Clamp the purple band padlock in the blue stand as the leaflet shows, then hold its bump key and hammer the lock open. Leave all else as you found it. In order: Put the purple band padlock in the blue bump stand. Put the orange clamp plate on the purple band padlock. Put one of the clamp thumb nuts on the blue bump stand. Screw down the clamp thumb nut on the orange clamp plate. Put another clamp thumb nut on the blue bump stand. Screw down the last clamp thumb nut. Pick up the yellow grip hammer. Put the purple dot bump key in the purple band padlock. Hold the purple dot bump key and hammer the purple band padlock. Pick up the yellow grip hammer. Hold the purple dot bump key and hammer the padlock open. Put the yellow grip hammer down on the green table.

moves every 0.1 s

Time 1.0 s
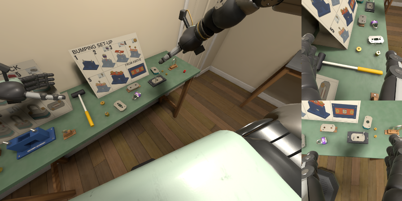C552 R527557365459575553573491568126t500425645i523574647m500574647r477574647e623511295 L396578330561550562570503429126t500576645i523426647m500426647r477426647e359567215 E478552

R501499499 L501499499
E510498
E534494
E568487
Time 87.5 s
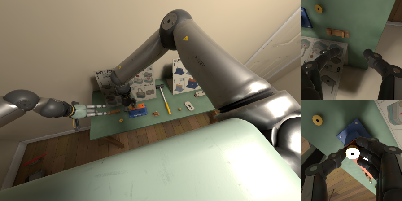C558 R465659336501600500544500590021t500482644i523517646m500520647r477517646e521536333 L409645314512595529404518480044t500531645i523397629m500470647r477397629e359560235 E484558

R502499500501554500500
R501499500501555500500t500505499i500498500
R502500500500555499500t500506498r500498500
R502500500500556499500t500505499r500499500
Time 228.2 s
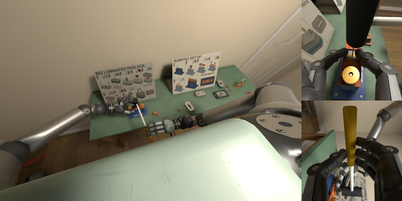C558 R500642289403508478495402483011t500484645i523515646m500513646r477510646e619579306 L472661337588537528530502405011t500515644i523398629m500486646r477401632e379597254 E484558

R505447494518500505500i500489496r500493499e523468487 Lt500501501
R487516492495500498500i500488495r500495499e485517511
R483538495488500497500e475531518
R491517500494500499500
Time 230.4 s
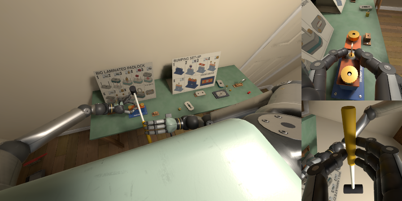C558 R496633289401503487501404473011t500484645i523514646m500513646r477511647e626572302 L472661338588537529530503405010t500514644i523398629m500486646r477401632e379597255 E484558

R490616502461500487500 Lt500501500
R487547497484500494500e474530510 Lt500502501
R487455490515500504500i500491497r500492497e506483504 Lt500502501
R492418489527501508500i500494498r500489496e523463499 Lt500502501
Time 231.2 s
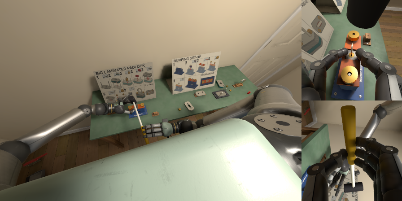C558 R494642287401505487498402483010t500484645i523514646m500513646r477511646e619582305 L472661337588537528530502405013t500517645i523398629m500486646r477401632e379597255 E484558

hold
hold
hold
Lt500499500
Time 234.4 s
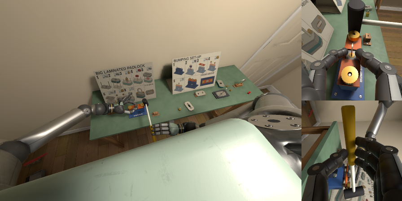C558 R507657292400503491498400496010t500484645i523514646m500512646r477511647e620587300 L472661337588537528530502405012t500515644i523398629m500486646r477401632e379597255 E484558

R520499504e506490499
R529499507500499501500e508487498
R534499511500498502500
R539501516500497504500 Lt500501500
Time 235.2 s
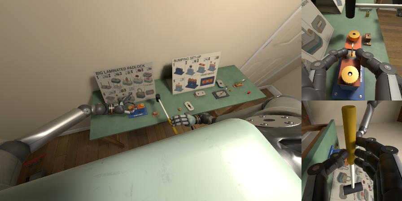C558 R539658307402492484508400500010t500485645i523514646m500512646r477511647e625584294 L472661337588537528530502405012t500516645i523398629m500486646r477401632e379597255 E484558

R534503525498497506500e492531483
R522503530498499504500
R507504538496501502500
R495503546495502501500
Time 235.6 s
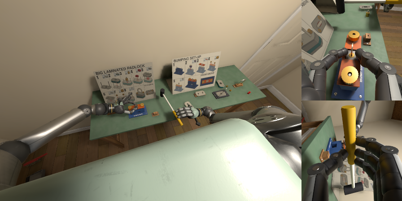C558 R547660323402487483513401506010t500485645i523514646m500512646r477511647e621595289 L472661338588537528530502405012t500516645i523398629m500486646r477401632e378597255 E484558

R488503548495503499500
R485502549496504499500
R484502549495504499500 Lt500501500
R486506542497503495500
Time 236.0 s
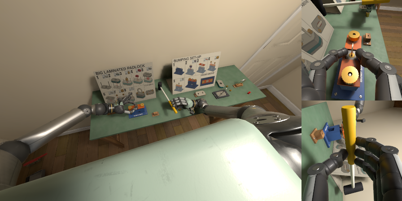C558 R541662344401487488511401513010t500485645i523514646m500512646r477511647e612603294 L472661337588537528530502405012t500516645i523398629m500486646r477401632e379597255 E484558

R489513534501502490500
R493517522505501486500
R496517508509499484500
R498514500511499483500
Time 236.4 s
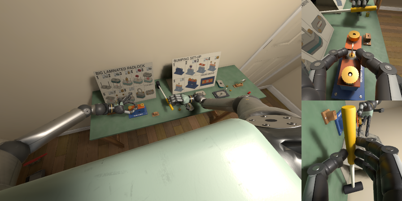C558 R538670352401509488490401505010t500485645i523514646m500512646r477511647e608598304 L472661337588537528530502405012t500516645i523398629m500486646r477401632e379597254 E484558

R499512498512499482500
R500510497512499482500 Lt500501501
R500509497512500482500
R499508497511500482500
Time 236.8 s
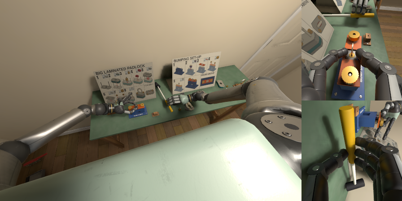C558 R538675352407537492464407488009t500485645i523513645m500512646r477511647e611580314 L472661337588537528530502405012t500516645i523398629m500486646r477401632e379597254 E484558

R499506497509500481500e507462511
R497505497509500480500e510469503
R497504496508500480500e510475499
R497502497507501480500i500490496r500495498e507481499
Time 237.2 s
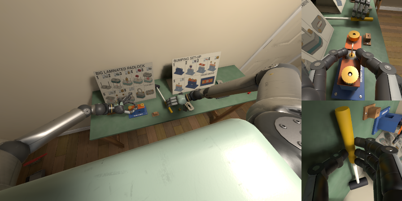C558 R537678351422562499440424477009t500485645i523512645m500512646r477511647e615566316 L472661337588537528530502405012t500516645i523398629m500486646r477401632e379597255 E484558

R497501498506501480500e505486499
R496500498505501480500e503492499
R496500498504501480500e500496501
R497500498503501480500e496500504
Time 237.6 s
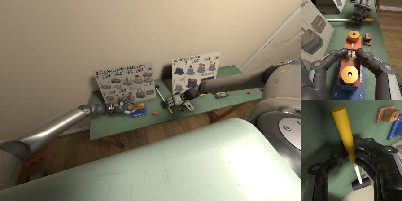C558 R537679351443582505420447472009t500485645i523511645m500512646r477512647e618562315 L472661337588537528530502405012t500516645i523398629m500486646r477401632e379597255 E484558

R497500499502501481500i500492497r500493497
R497500498502502483500e488502511 Lt500501500
R497500499502502485500
R497500498501501487500
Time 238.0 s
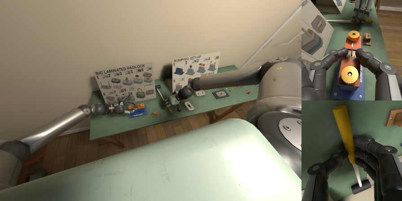C558 R536680351465593509409468472009t500485645i523511645m500512646r477512647e614562319 L473661337588537528530502405012t500516645i523398629m500486646r477401632e379597255 E484558

R497498499501500489500
R498499499500501491500
R498500499500501493500
R499500499500500495500
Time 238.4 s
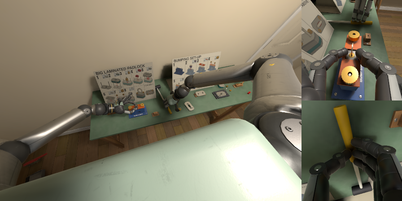C558 R536680351476597511406480472000t500491643i523508644m500508644r477509646e609562323 L473661337588537528530502405012t500516645i523398629m500486646r477401632e379597255 E484558

Rt500513493i500497499m500493498r500492496
Rt500509496i500499500m500495500r500494498
Rt500505498i500501501m500498500r500497499
Rt500501500i500503502m500500501r500499500
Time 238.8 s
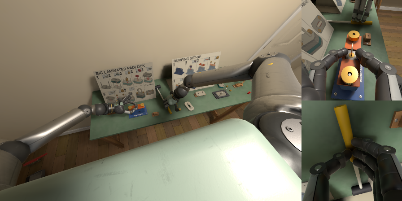C558 R536679351477597511406481472000t500491643i523508644m500509645r477508645e608561324 L472661337588537529530502405012t500516645i523398629m500486646r477401632e379597255 E484558

R499502499500502500500t500499500i500504501r500501500
R499502498500503500500
R499503498501504501500
R499503498501505501500
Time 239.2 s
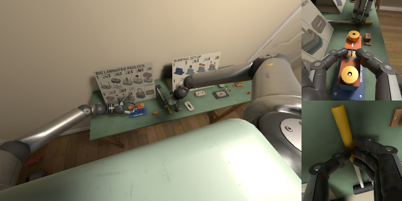C558 R535680351477597513405481476001t500490643i523512645m500509646r477509645e608562324 L472661337588537528530502405012t500516645i523398629m500486646r477401632e379597255 E484558

R500504497501505501500
R499504497501504501500
hold
R499504498500501500500
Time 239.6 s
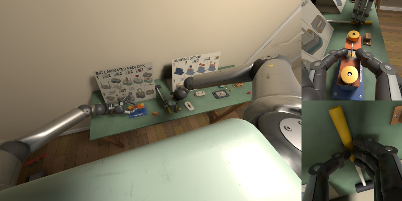C558 R535680351477596516404481480002t500489643i523512645m500509646r477510645e609562323 L472661337588537529530502405012t500516645i523398629m500486646r477401632e379597255 E484558

hold
hold
R500501498499501500500m500500499
R500498498t500496501i500504501m500504500r500504501
R499492498t500489502i500509501m500511501r500511501
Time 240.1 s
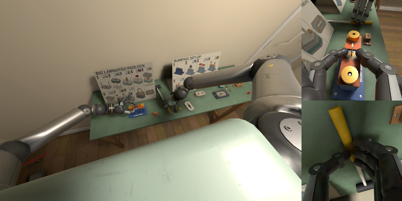C558 R535679350478596516404481481003t500489643i523513645m500510645r477510646e609562323 L473661337588537528530502405013t500516645i523398629m500486646r477401632e379597255 E484558

R499487498t500484502i500512501m500515501r500515501
R500489499
hold
hold
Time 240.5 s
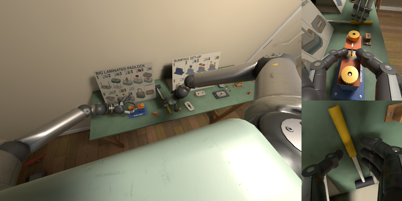C558 R535676350478596515404481481031t500475645i523524646m500524646r477524647e610561323 L472661337588537528530502405013t500516645i523398629m500486646r477401632e379597255 E484558

hold
R500500499499498498500t500502500i500499500m500499500r500498500 L500499498500498503500
R500501499498496496500t500502500i500499500m500499500r500499500 L501498497500497506500
R499501500498495495500t500507498i500497499m500497499r500496499 L501497498499498511500
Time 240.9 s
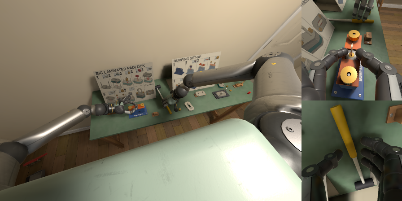C558 R535676350480597513404483479031t500475645i523524646m500524646r477524647e608561324 L473661337586541530532504405013t500516645i523398629m500486646r477401632e378596254 E484558

R498501499498494493500t500501500i500498500m500498500r500498500 L501496499497499515500
R499502500497493492500t500503500r500498500 L501494499495500519500t500500501
R499502500497492492500t500499501i500500501m500500501 L502493499494500522500t500499500e501480526
R499502500498493492500t500501500 L503493500494500525500e507478534
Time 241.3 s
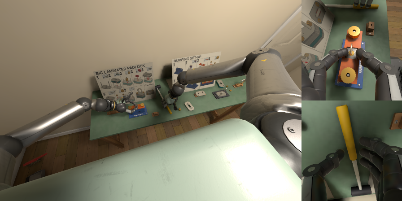C558 R535677351490599508405493469027t500478644i523522646m500523646r477522646e601560329 L473660337571564528531506405013t500517645i523398629m500486646r477401632e377589260 E484558

R499502499498494493500t500499500m500499500 L503494499494500527500e514479540
R500505500498495494500m500499500 L503496499494500526500e522481544
R500508499498496496500r500501500 L503497499494500524500
R500510499499498498500 L502498500494500521500
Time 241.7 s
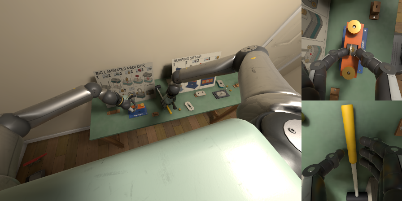C558 R535679351498600505407500462027t500477644i523523647m500522647r477522646e593561332 L473659337542588521529509405012t500516645i523398629m500486646r477401632e385581276 E484558

R500510498500499499500 L502498499495501518500
R500506499 L502499499497501513500
L501499499498500508500
L500499498
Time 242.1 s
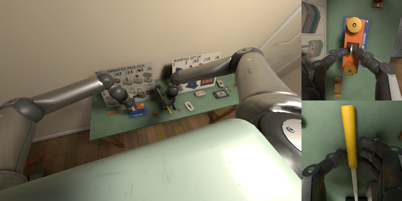C558 R535682351498600504408500461027t500477644i523522647m500522647r477522646e592562333 L473659337524596517526510404012t500516645i523398629m500486646r477401632e394577287 E484558

Ri500499500
L500499499500500501500
hold
hold
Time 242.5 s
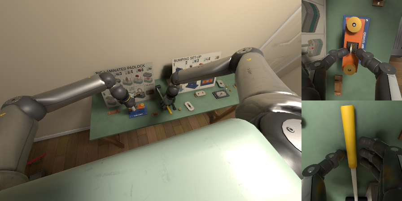C558 R535682351498600504408500461027t500477644i523522647m500522647r477522646e592562333 L473658337522596516526510404012t500516645i523398629m500486646r477401632e395577288 E484558

hold
hold
L498500499
L497500499
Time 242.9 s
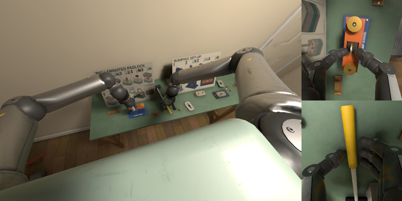C558 R535682351498600504408500461027t500477644i523522647m500522647r477522646e592562333 L473659337522596516526510404012t500516645i523398629m500486646r477401632e395577288 E484558

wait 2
L500499499
hold
Rt500501500i500498500m500498500r500499500 Lt500498500m500501501r500497497
Rt500504500i500495500m500495500r500495500 Lt500494500m500504501
Rm500495500 Lm500505500
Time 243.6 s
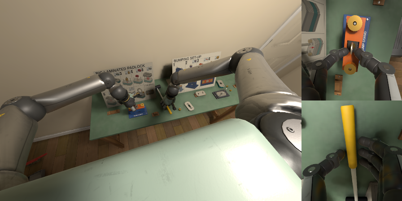C558 R535682351498600504408500461022t500479644i523520647m500519647r477520647e592562333 L472659337522596516526510404008t500513645i523398629m500487647r477401633e395577288 E484558

Rt500504500i500495500m500495500r500495500 Lt500494500m500506500
Rt500504500i500495500m500495500r500495500 Lt500494500m500506500
Rt500504500i500495500m500495500r500495500 Lt500495500m500506500
Rt500504501i500495500m500495500r500495500 Lt500495498m500507497
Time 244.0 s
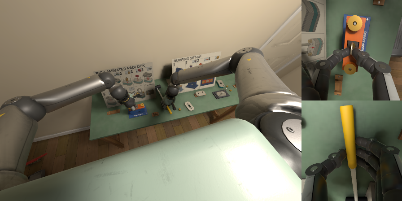C558 R535682351498600504408500461015t500482645i523515647m500515647r477515647e592562333 L472658337522596516526510404000t500508646i523398629m500492648r477402633e395577288 E484558

Rt500499500i500495500m500500499r500500499 Lt500488493i500505504m500520489r500499499
Rt500501500i500499500m500498499r500499500 Lt500480488i500506505m500530480r500502502
Rt500509496i500496498m500494498r500495498 Lt500479487i500506505m500532478r500505504
Rt500518493i500492497m500490497r500490497 Lt500479488i500506505m500532479r500505504
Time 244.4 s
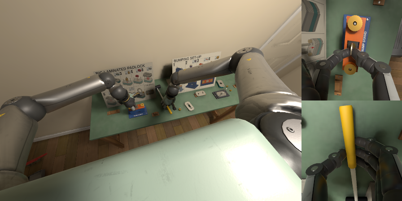C558 R535682351498600504408500461013t500482645i523514646m500514647r477514647e592562333 L472659337522596516526510404000t500507644i523403634m500494646r477405636e395577288 E484558

Rt500524488i500489495m500487495r500487495 Li500506505r500505504
Rt500523489m500487495 Li500507505r500504503
Ri500489496 Li500507504r500503502
Rt500521490 Li500506504
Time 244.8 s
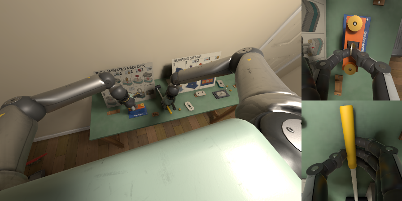C558 R535682351498600504408500461012t500484644i523513646m500513647r477514646e592562333 L472659337522596516526510404000t500507644i523412640m500494646r477410639e395577288 E484558

Li500507504
Li500507504r500502501
Li500504502
Li500503501r500503502
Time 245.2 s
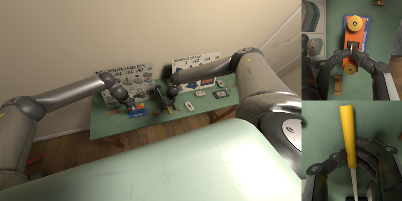C558 R535682351498600504408500461012t500484644i523513646m500513647r477514646e592562333 L472659337522596516526510404000t500507644i523418644m500494646r477412641e395577288 E484558

R500500498500501500500 Li500502501r500503502
R499500499500504499500 Li500503501
R499499500500508498500 L500501499i500503501r500501500
R499499501499510500500 L499502499
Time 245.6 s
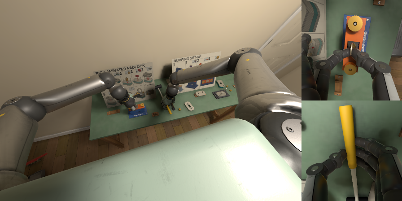C558 R535682351500600504405501469012t500484644i523513646m500513647r477514646e591563333 L472659337522596516526510404000t500507644i523422645m500494646r477415642e395577288 E484558

R500499502498510504500 L499503498r500501500
R501497502498507511500 L500504498r500503502
R503497500497502517500 L500505498r500504502
R504497500497500520500e534499480 L500507498
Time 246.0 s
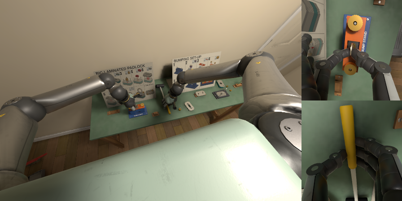C558 R535682351482598500404483477012t500484644i523513646m500513647r477514646e600564329 L472659337522596517526510404000t500506644i523422645m500493646r477418644e395577288 E484558

R503496501497499521500 L500508499
R502496501496499521500 L500508499r500502500
R502497501496499521500 L499508498
R502497501496499521500 L499508498r500502501
